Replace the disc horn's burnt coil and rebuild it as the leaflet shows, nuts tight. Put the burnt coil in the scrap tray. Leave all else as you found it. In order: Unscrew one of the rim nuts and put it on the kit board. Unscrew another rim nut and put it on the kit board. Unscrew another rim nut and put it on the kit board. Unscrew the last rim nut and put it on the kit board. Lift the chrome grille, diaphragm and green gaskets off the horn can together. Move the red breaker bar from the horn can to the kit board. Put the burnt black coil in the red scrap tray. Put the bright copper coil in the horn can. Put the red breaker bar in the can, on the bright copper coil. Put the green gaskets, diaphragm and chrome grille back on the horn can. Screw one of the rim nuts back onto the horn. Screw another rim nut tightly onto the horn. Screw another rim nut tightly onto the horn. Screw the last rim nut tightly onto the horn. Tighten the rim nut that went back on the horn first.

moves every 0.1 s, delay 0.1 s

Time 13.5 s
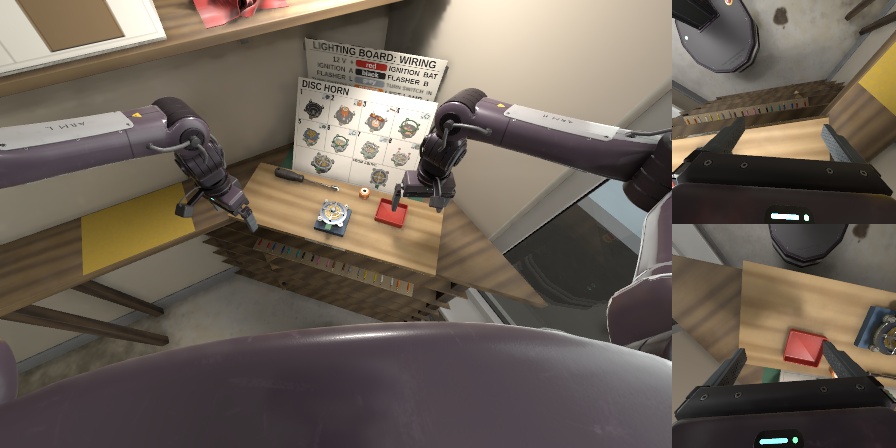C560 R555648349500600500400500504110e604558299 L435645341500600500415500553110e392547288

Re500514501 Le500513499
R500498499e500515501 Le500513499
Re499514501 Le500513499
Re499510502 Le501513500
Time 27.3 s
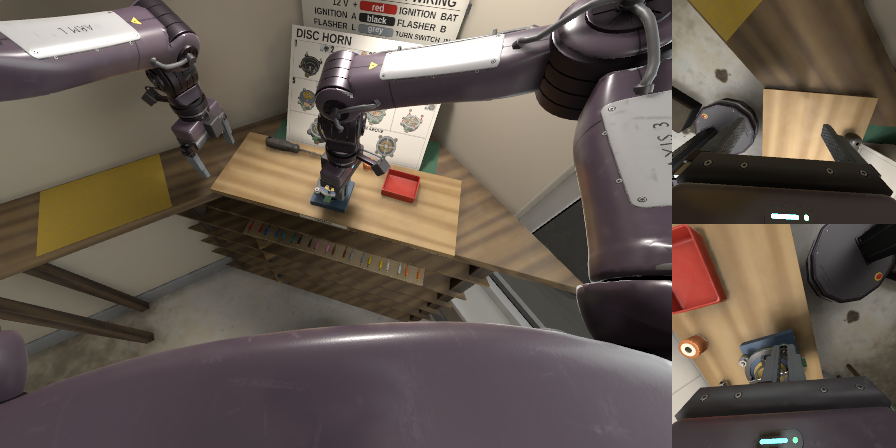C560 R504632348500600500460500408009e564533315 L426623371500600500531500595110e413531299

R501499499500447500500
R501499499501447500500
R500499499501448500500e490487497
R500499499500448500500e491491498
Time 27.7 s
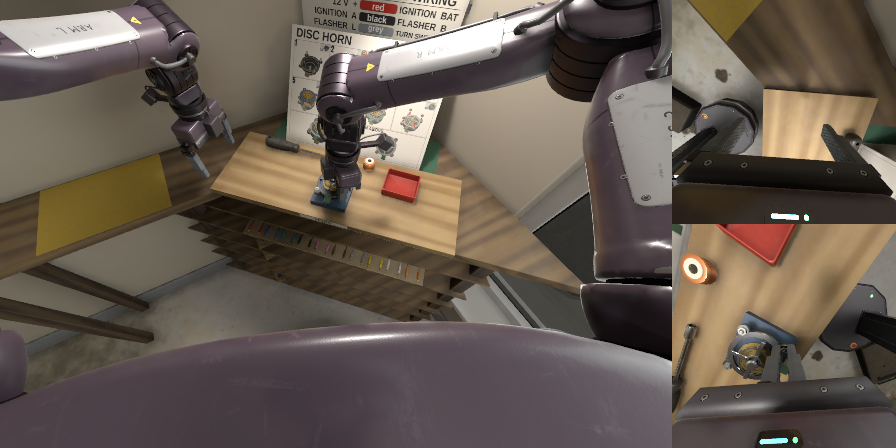C560 R504632348500600500547500412009e561525314 L426623371500600500531500595110e413530299

R501499499500447500500e496497499
R501499499500447500500e498501500
R501499499501447500500e499503501
R501499499501447500500
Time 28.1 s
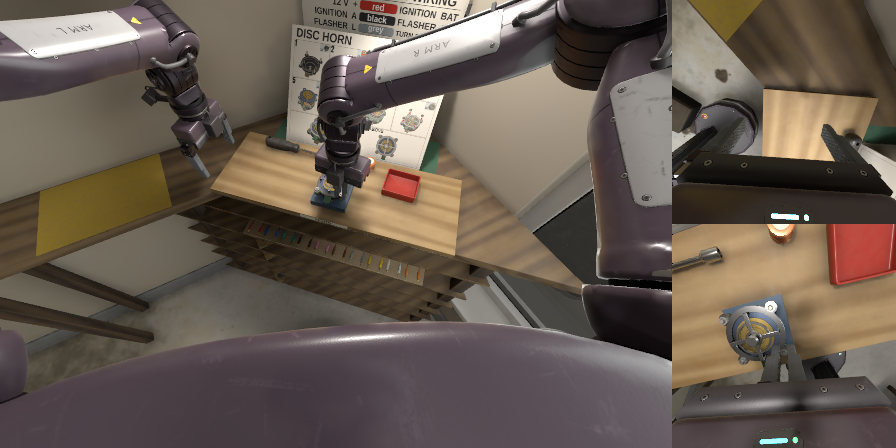C560 R504632348500600500596500473009e560524313 L426623371500600500531500595110e413530299

R501499499500448500500e498500500
R501499499500448500500e500505502
R501499499500447500500e499503501
R501499499500447500500e498502501
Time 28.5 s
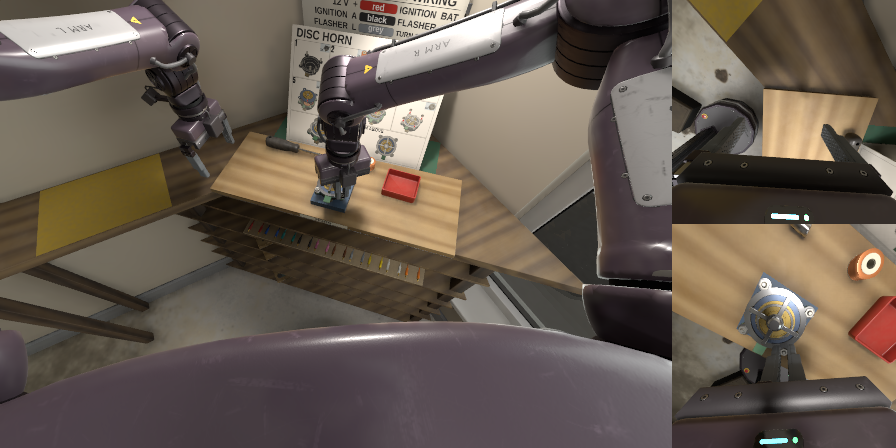C560 R504632348500600500587500550009e560524313 L426623371500600500531500595110e413530299

R500499499500447500500e497500500
R500499499500447500500e497500500
R500499499500447500500e499504501
R501499499500448500500e498502501
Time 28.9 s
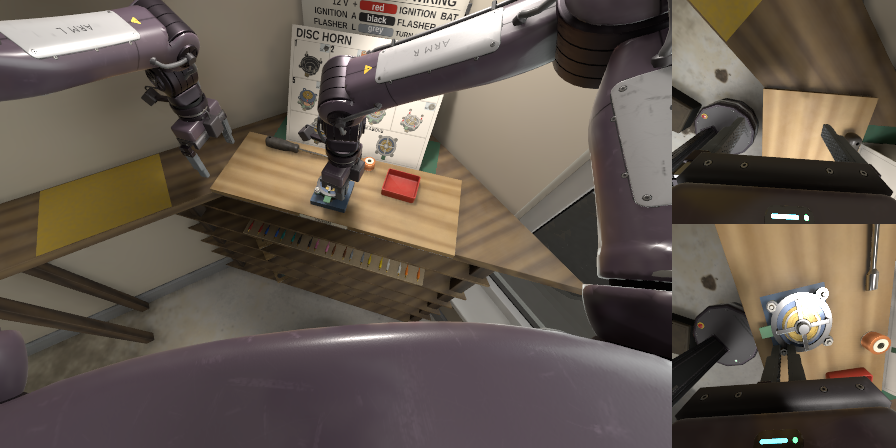C560 R504632348500600500533500594009e559523313 L426623371500600500531500595110e413530299

R501499499500448500500e498500500
R501499499500447500500e497502501
R500499499500447500500
R500499499501447500500e492494498
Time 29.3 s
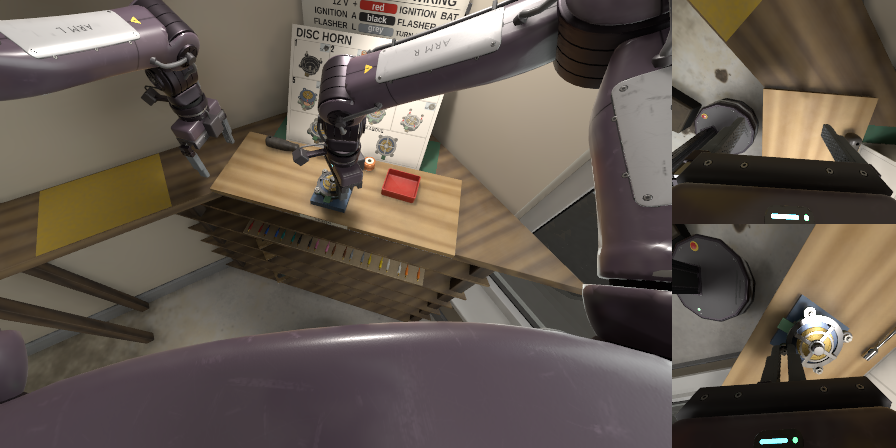C560 R504632348500600500447500585009e559523313 L426622371500600500531500595110e413530299

R500499499501451500510
R501499499500468500506
R501499499500487500500
hold
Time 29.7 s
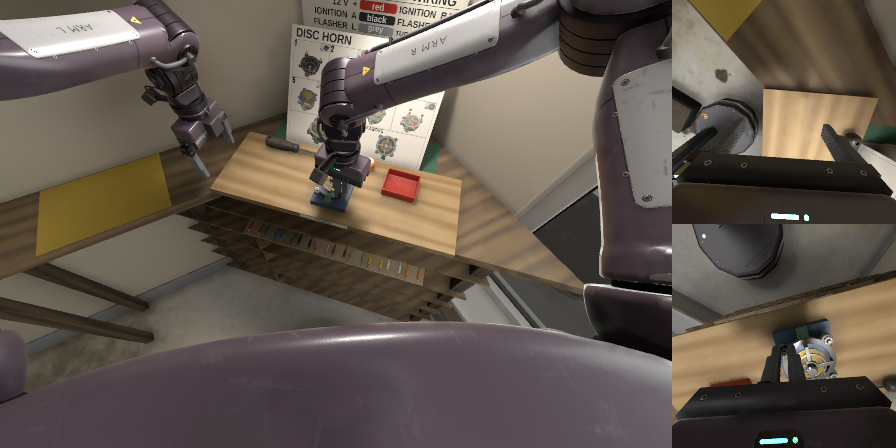C560 R504632348500600500410500543009e557520312 L426622371500600500531500595110e413530299

hold
hold
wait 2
R501499499500522500500
R501499499500545500500
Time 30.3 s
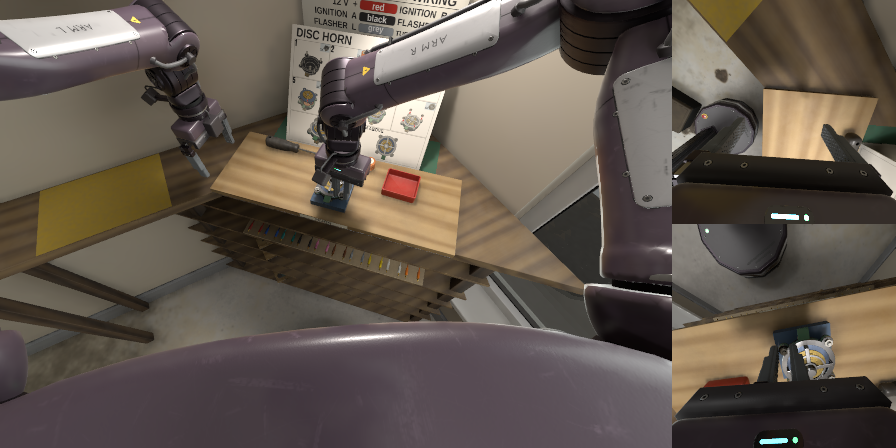C560 R504631348500600500409500541015e557520312 L426622371500600500531500595110e413530299

R501500500500553500500
R501500499500553501500
R502500499500553500500
R501499498500552500500
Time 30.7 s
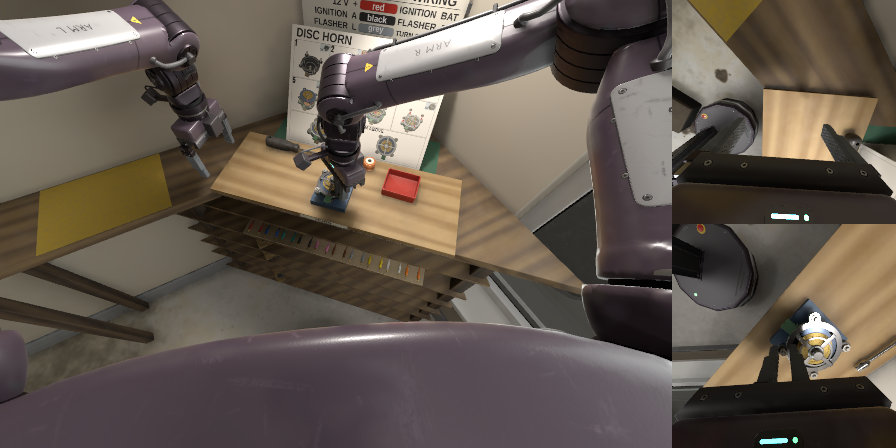C560 R504631348500600500459500591015e561526314 L426622371500600500531500595110e413530299

R501499499500552500500
R501500499500553500500
R501500499500553500500e502513503
R501499499500553500500
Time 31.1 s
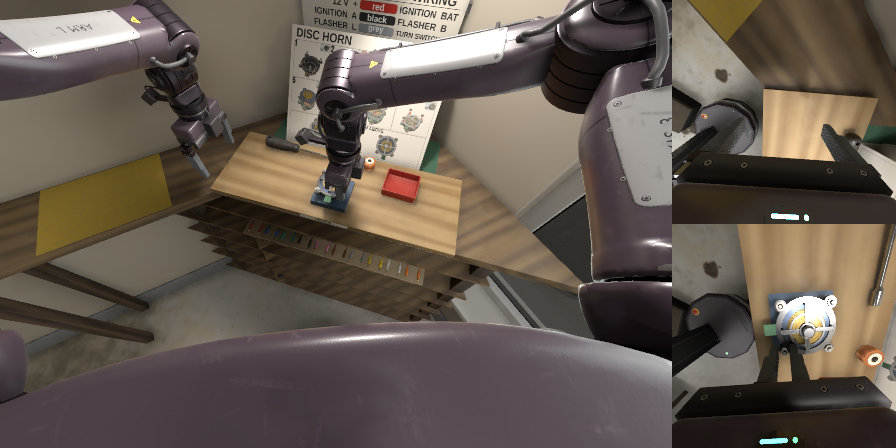C560 R504631348500600500546500589015e565533315 L426622371500600500531500595110e413530299

R501499499500553500500
R501500498500552500500e500507501
R500500499500552500500e497504501
R500499499500553500500e495502501
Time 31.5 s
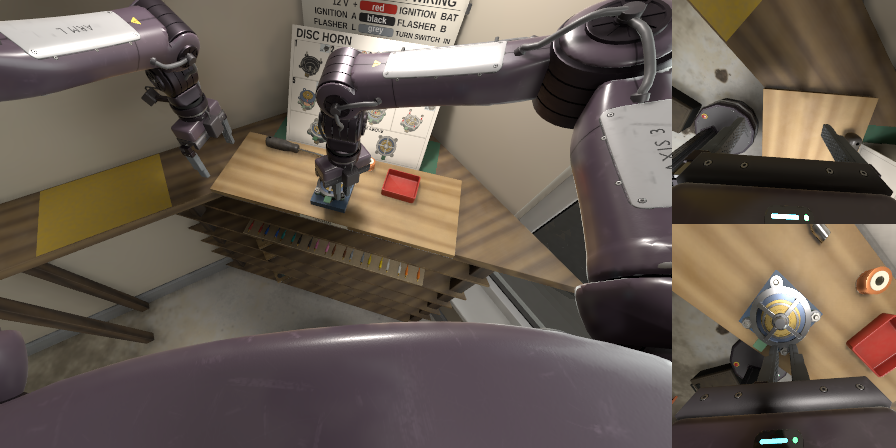C560 R504632348500600500593500538015e566536316 L426623371500600500531500595110e413530299

R500499498500553500500e496502501
R501499498500552500500e498499500
R501500499500553500500e498500500
R501499499500553500500e497498500
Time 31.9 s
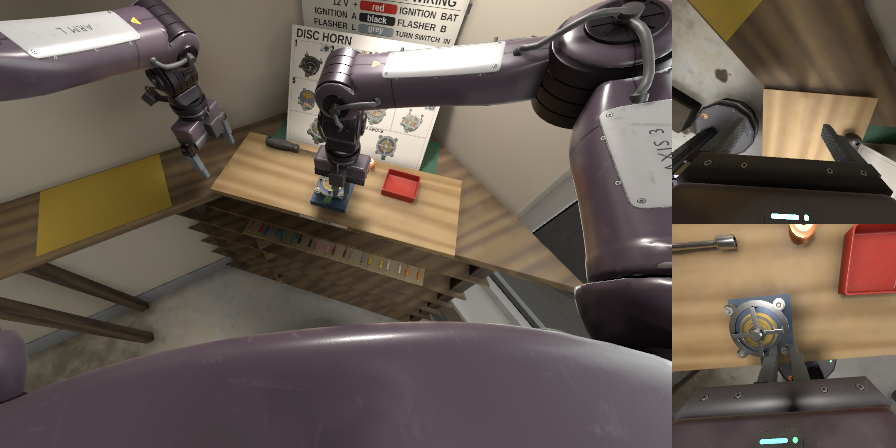C560 R503631348499600500587500451015e566536316 L426623371500600500531500595110e413530299

R502499501500553500500
R501500500500552500500e496502501
R501500499500553500500e496502501
R500499498500553500500e497498500
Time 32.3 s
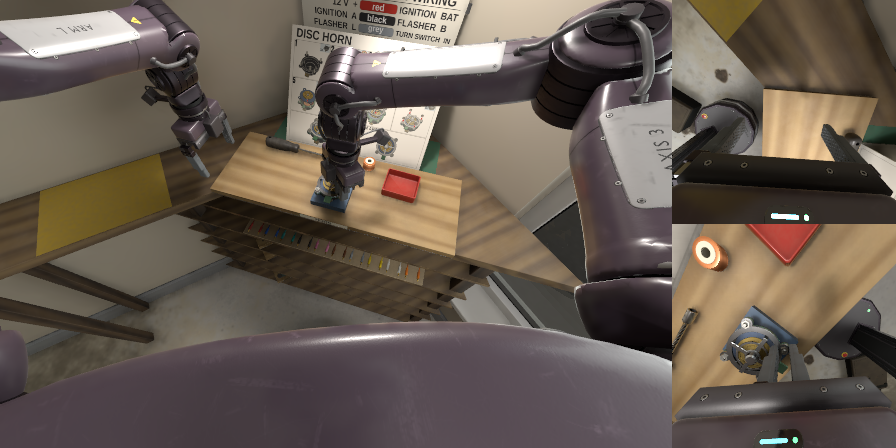C560 R503632348500600500526500403014e566537316 L426623371500600500531500595110e413530299

R502499500500553500500
R503499501500553500500e499500500
R502500500500553500500
R501499499500549500485e497498500
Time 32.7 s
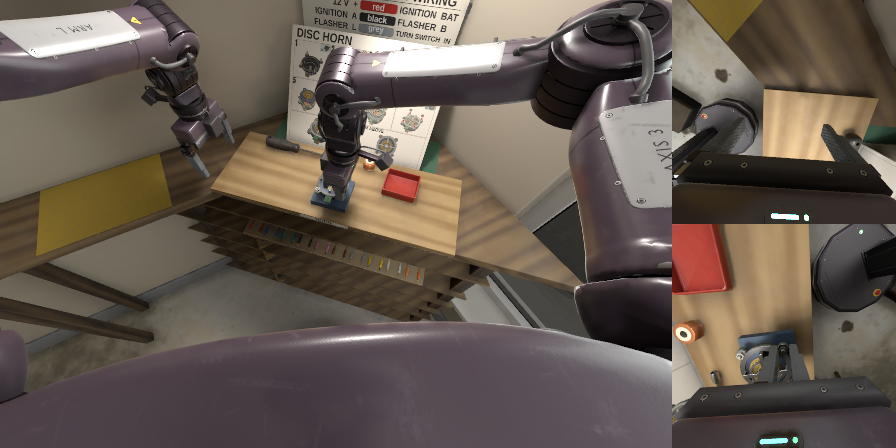C560 R504632348500600500457500410015e566537316 L426623371500600500531500595110e413530299

R501500498500532500500
R500498498500513500500
hold
hold
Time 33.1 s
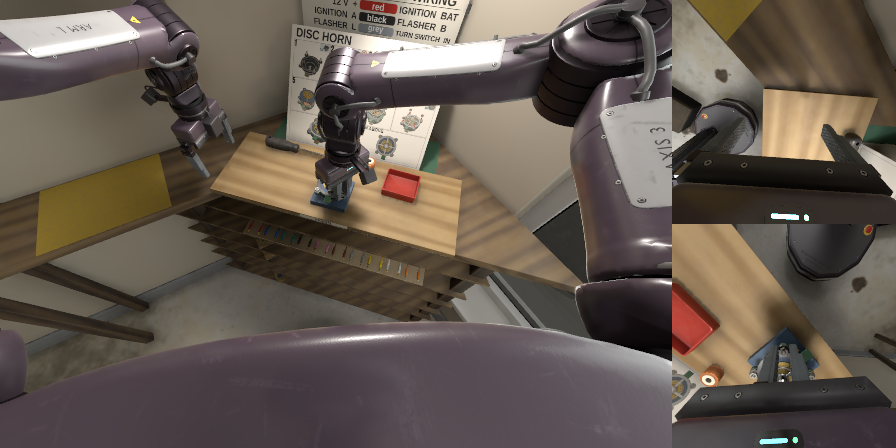C560 R504631348500600500419500441010e566536316 L426622371500600500531500595110e413530299

hold
hold
hold
R501500499501478500500
R501500499501456500500e492489499
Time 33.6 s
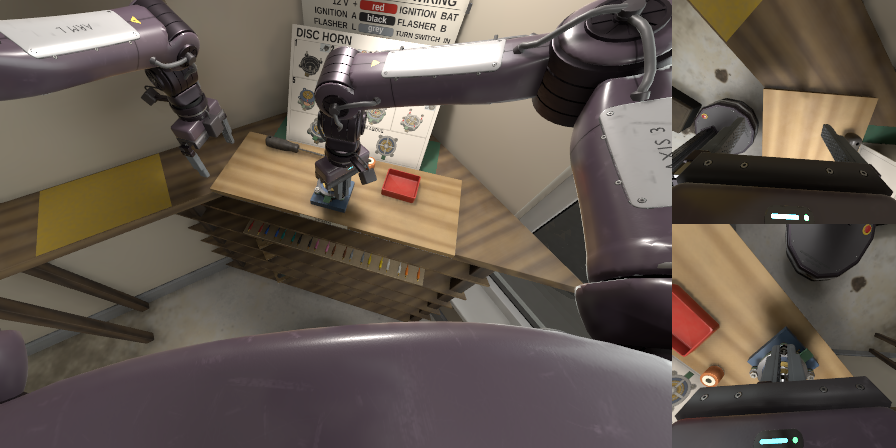C560 R504631348500600500428500431009e566536316 L426622371500600500531500595110e413530299

R501500499500448500500
R501500499500447500500
R501500499500447500500e490488498
R501499499501447500500
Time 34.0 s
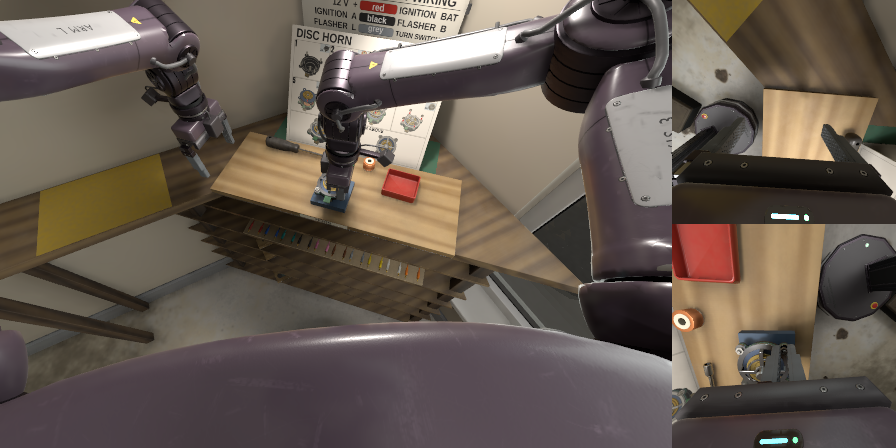C560 R504632348500600500489500401009e564531315 L426623371500600500531500595110e413530299

R501500499501447500500
R501500499501447500500e488488497
R501500499501448500500e491492498
R501499499501448500500e494499500
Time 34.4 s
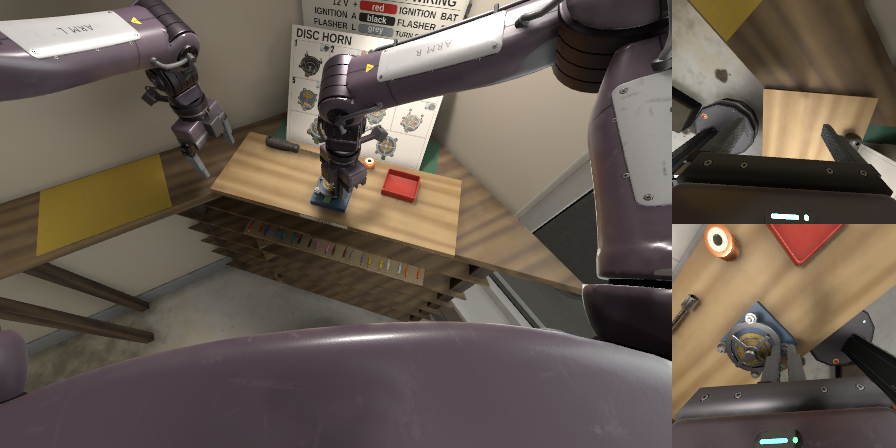C560 R504632348500600500571500430009e560524313 L426623371500600500531500595110e413530299

R501499499500447500500e495502501
R501499499500447500500e498503501
R501500499501447500500e497502501
R501500499501447500500e497502501
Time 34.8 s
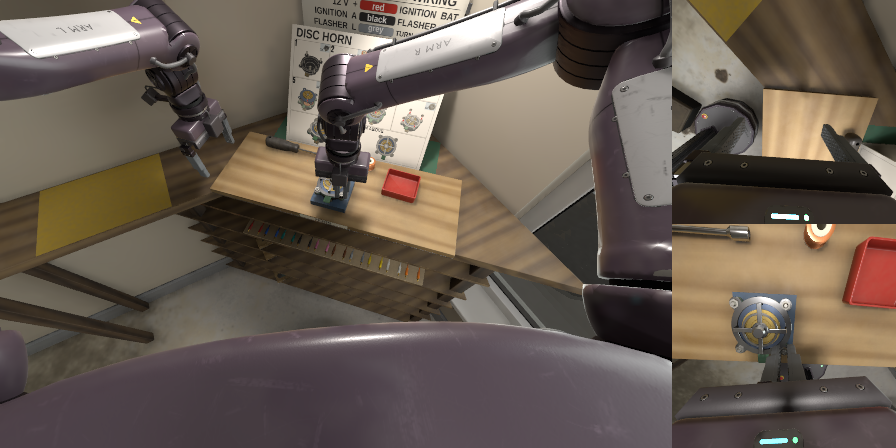C560 R504631348500600500600500503009e560524313 L426622371500600500531500595110e413530299

R500499499500448500500e498502501
R500499499500448500500e498502501
R500500499500447500500e498502501
R501500499500447500500e498503501
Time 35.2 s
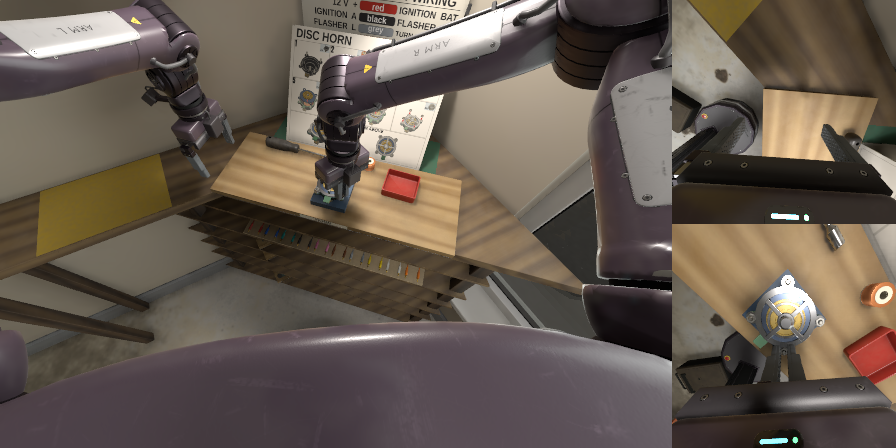C560 R504632348500600500568500574009e560524313 L426623371500600500531500595110e413531299

R501499499500447500500e499501500
R501499499500447500500e498503501
R501500499500447500500e498502501
R501500499500448500500e496500500
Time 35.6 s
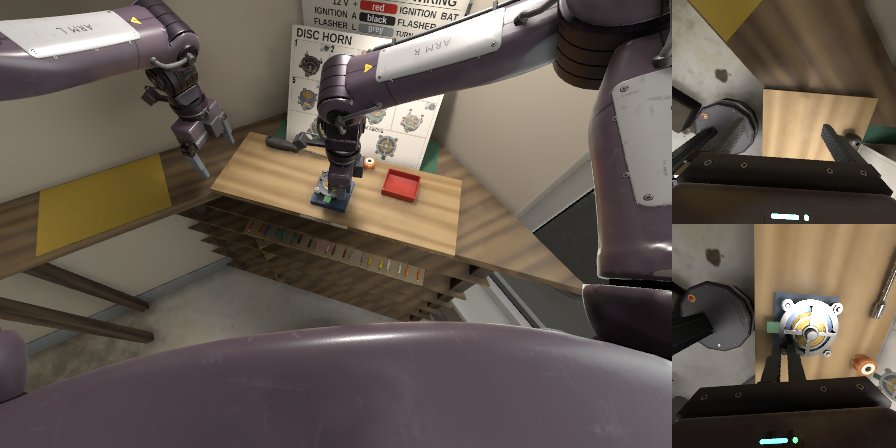C560 R504631348500600500494500600009e560524313 L426623371500600500531500595110e413530299

R500499499500448500500e497501500
R500500499500447500500
R501500499500447500500
R501500499500451500510
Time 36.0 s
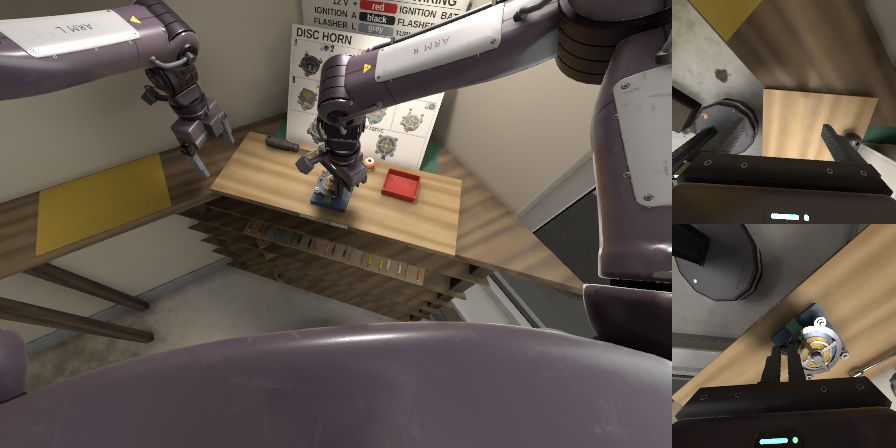C560 R503631348500600500431500572009e559522313 L426622371500600500531500595110e413530299

R501500499500469500506
R501500499500488500500
R501500499501497500500
hold
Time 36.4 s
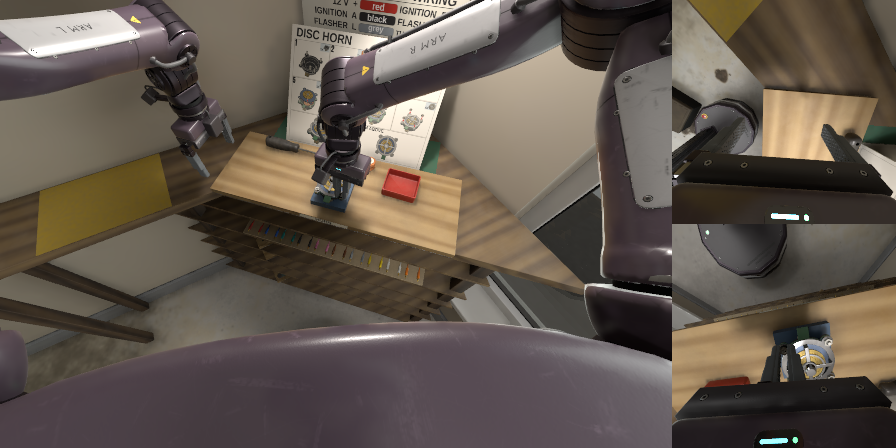C560 R504631348500600500408500540015e556519311 L426622371500600500531500595110e413530299

hold
hold
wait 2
R501499499500522500500
R501499499500544500500
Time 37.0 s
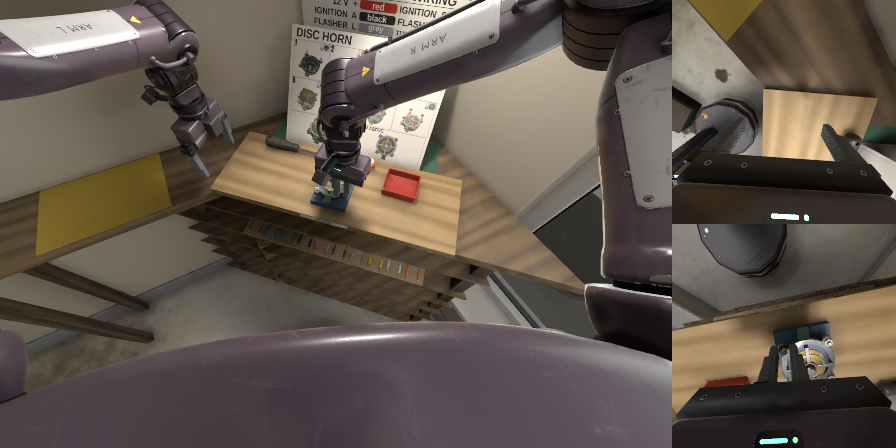C560 R504631348500600501410500544015e557519312 L426622371500600500531500595110e413530299

R501499499500552501500
R501500499500553501500
R501500499500553500500
R501499499500553500500
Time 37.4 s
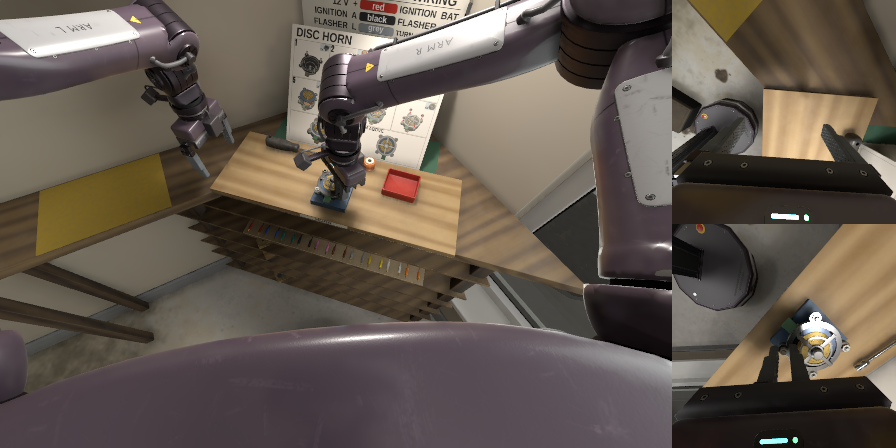C560 R504631348500600500468500595015e561526314 L426622371500600500531500595110e413530299

R501499499500553500500
R501500499500552500500
R501500498500552500500
R501499498500553500500
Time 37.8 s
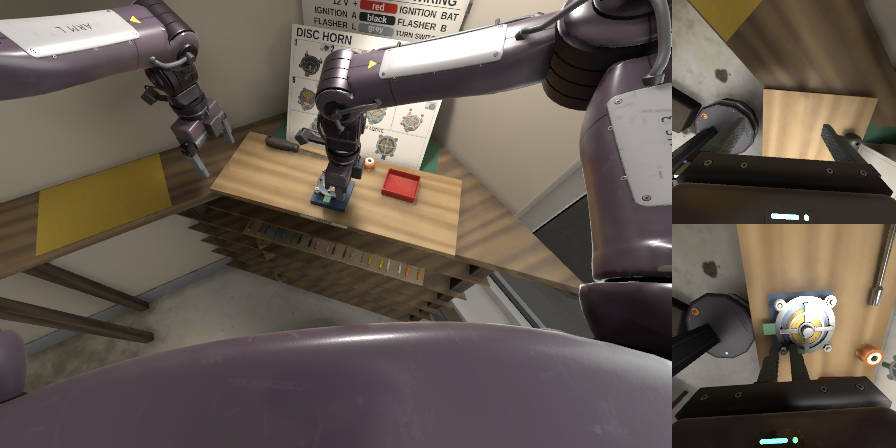C560 R504631348500600500546500589015e565533315 L426622371500600500531500595110e413530299

R501499499500553500500
R501500499500552501500e500510502
R500500499500553500500e497503501
R500499499500553500500e496502501
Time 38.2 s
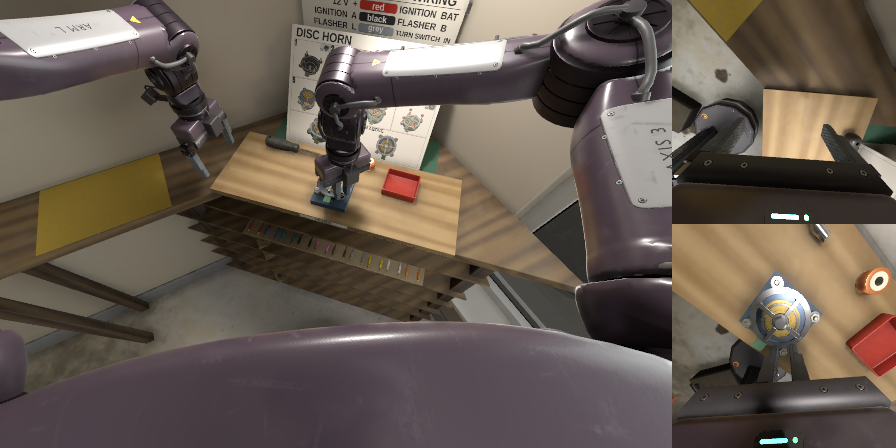C560 R504631348500600500596500529015e566537316 L426622371500600500531500595110e413530299

R501499498500553500500e498499500
R501499498500552500500e497498500
R501499499500552500500e496502501
R501499499500553500500e496502501
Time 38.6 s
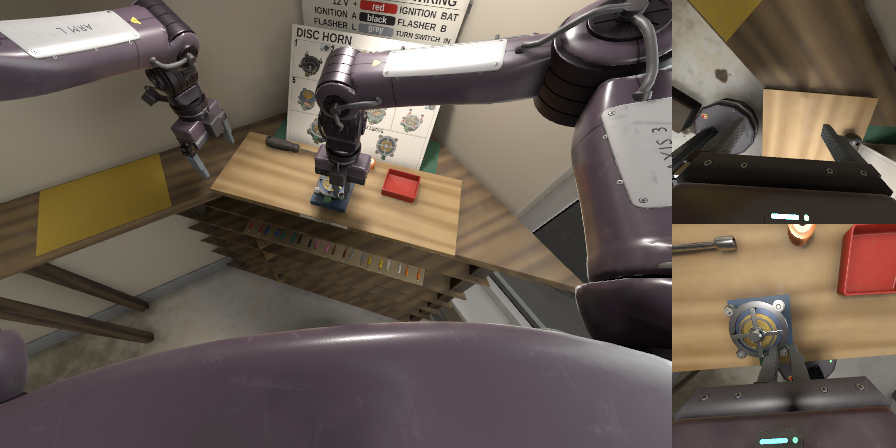C560 R504631348500600500592500460015e566536316 L426623371500600500531500595110e413530299

R501500499500553500500e498500500
R500500499500552500500e497499500
R500499499500553500500e497503501
R501499499500553500500e497503501
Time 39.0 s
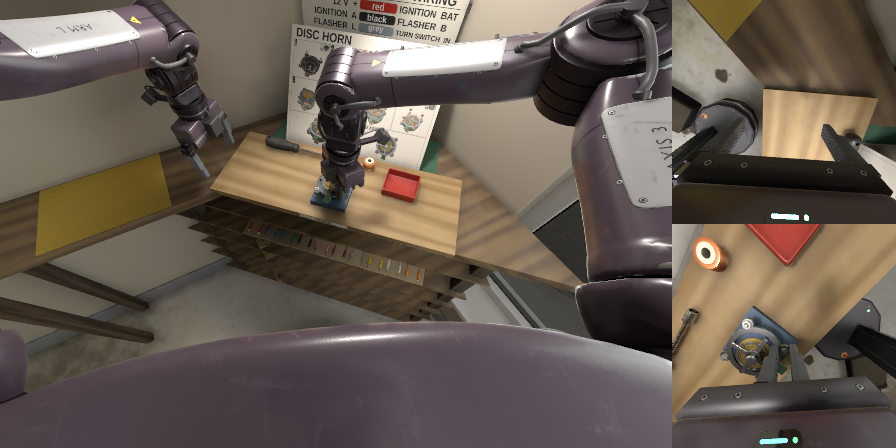C560 R504631348500600500526500403015e566536316 L426622371500600500531500595110e413530299

R501500499500553500500e500501500
R501499498500553500500e498499500
R501499498500553500500e497503501
R501499499500549501485e499504501
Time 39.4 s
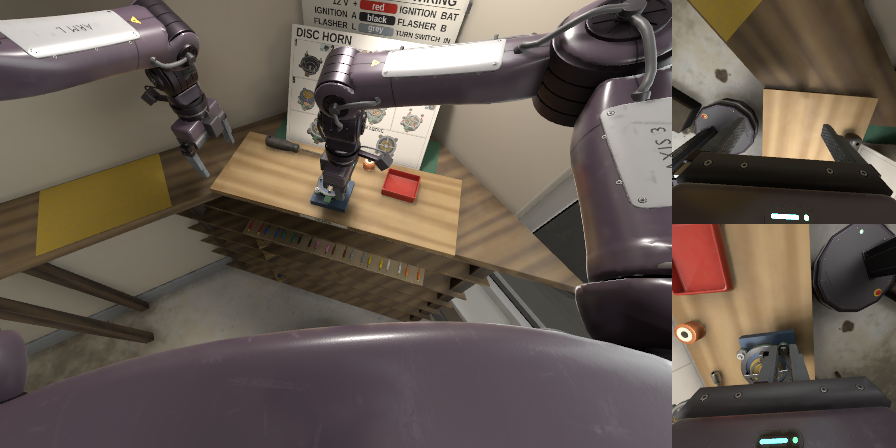C560 R504631348500600500448500415015e566536316 L426622371500600500531500595110e413530299

R501500499500531501500
R501500499500512500500
R501499499500503500500
hold
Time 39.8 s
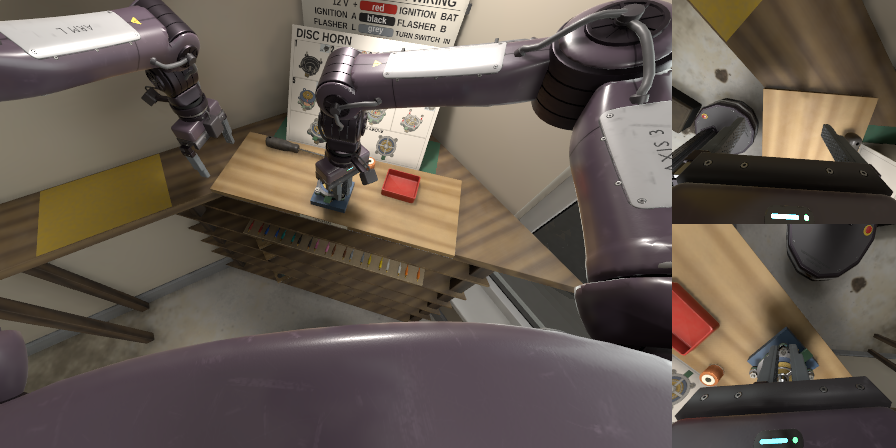C560 R504632348500600500419500441009e566537316 L426623371500600500531500595110e413530299

hold
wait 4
R500498499
hold
hold
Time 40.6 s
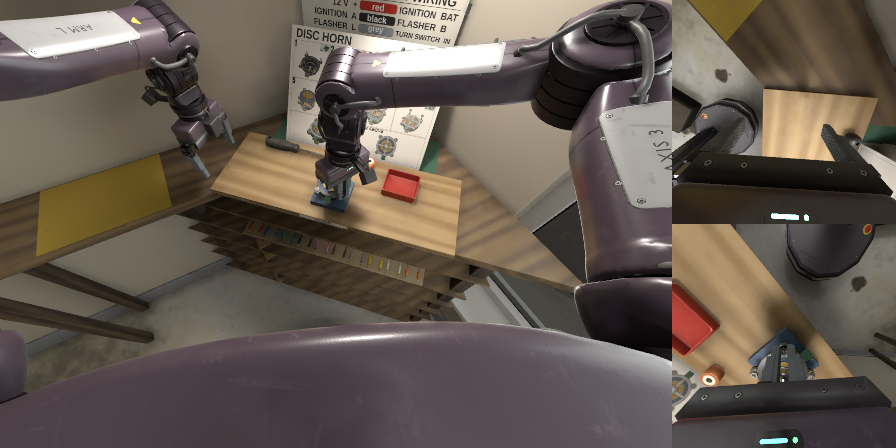C560 R504631348500600500419500441009e566537316 L426623370500600500531500595110e413530299

hold
R500499499500478500500e495492499
R500499499500456500500
R500499499501448500500
R500499499501447500500
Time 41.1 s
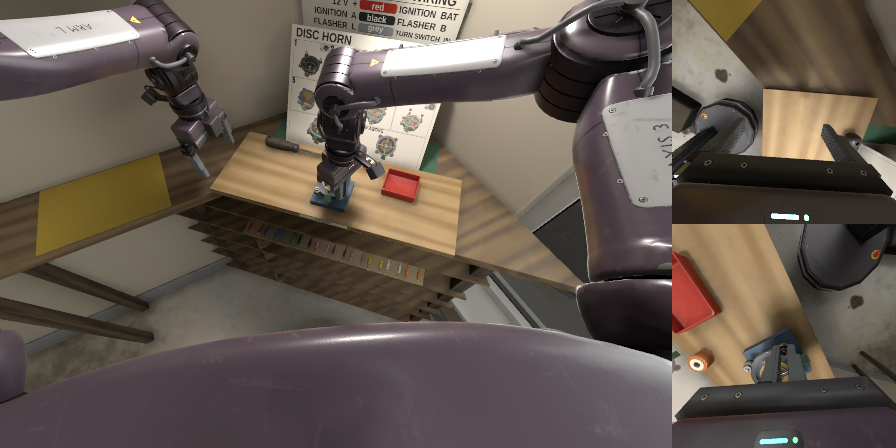C560 R503631348500600500451500413009e564533315 L426622371500600500531500595110e413530299

R501499499500447500500e491487498
R501499499500448500500
R500498499501448500500
R500498499501447500500e490485496
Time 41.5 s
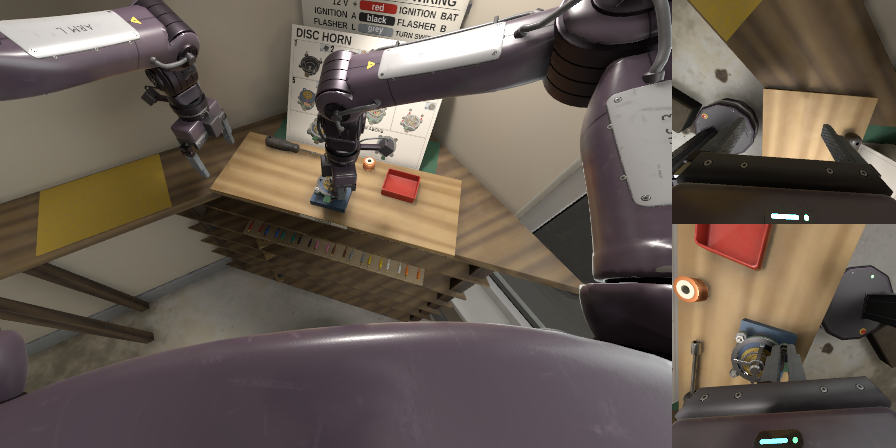C560 R503631348500600500528500404009e562527314 L426623371500600500531500595110e413530299

R501499499501447500500
R501499499501447500500e494495499
R500498499500448500500e498502501
R501498499500448500500e498503501
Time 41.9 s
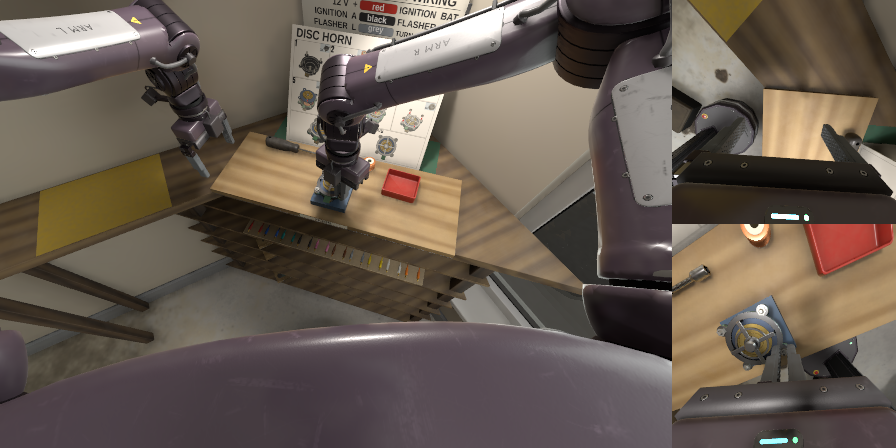C560 R504632348500600500589500454009e560524313 L426623371500600500531500595110e413530299

R501499499501447501500e499501500
R501499499501447501500e499503501
R501498499501447500500
R500498499500448500500e497502501
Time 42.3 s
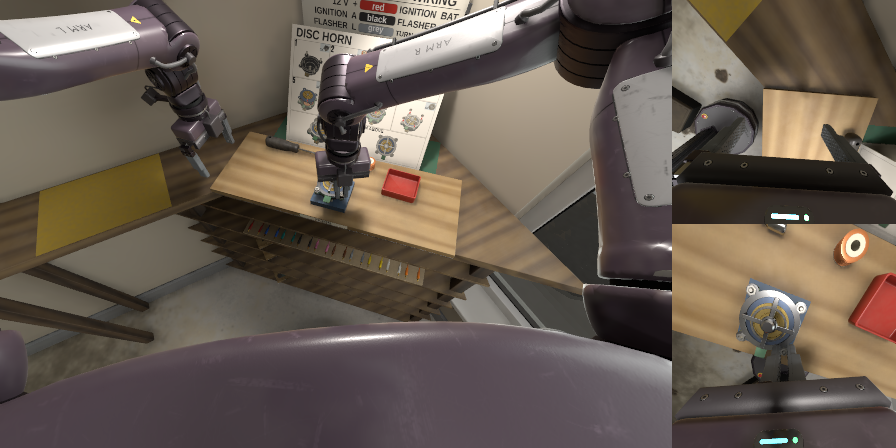C560 R503631348500600500595500532009e559523313 L426622371500600500531500595110e413530299

R500498499500447500500e500505502
R501499499500447500500e498502501
R501499499500447500500e498501500
R501499499501448500500e497500500
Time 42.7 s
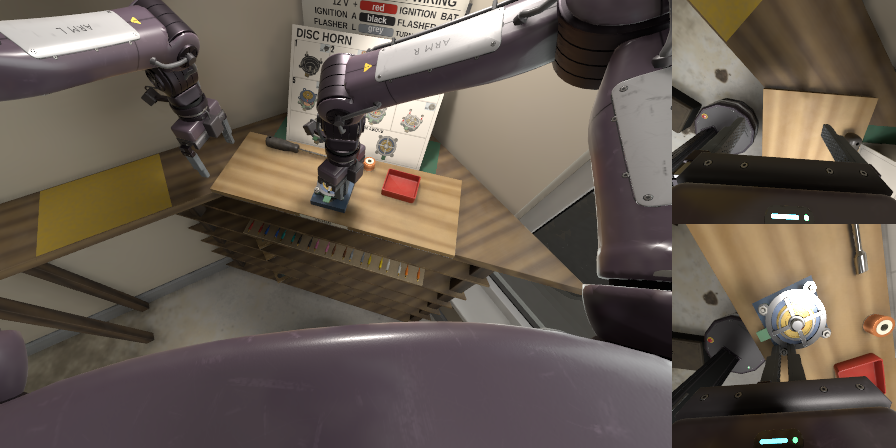C560 R503631348500600500543500590009e559523313 L426623371500600500531500595110e413530299

R501499499501448500500e498500500
R501499499500447500500e499503501
R500499499500447500500e498502501
R500499499500447500500e497501501
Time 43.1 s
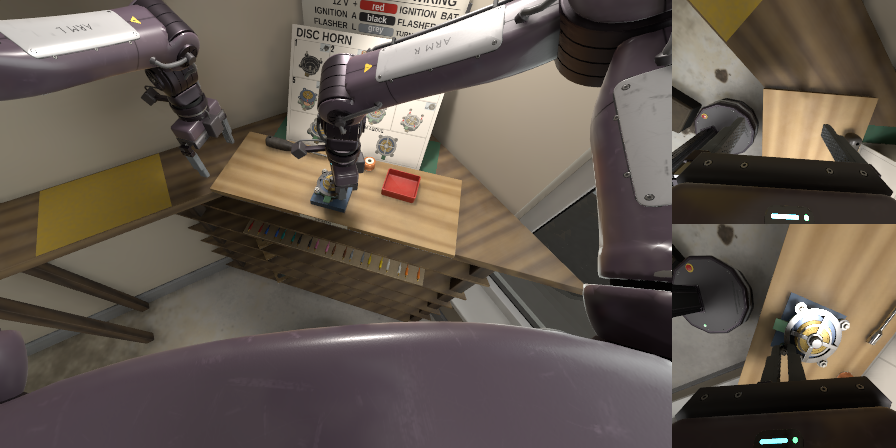C560 R504631348500600500474500597009e560523313 L426622371500600500531500595110e413530299

R500499499500447500500
R500499499501451500510
R500498499501469500506
R500498499500488500500
